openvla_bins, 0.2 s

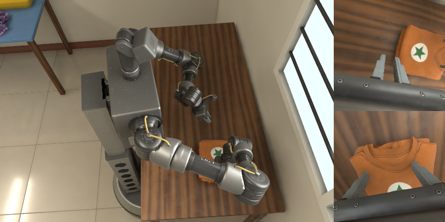R 287 295 1377, 2 53 85, -100 0 2, 100. L 219 40 1434, 48 53 70, -4 81 -59, 20. Base. Camera 1427, -4 -53 -85

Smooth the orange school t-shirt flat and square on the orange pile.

129 137 134 128 128 128 232 128 128 128 128 128 128 46 128 128 128
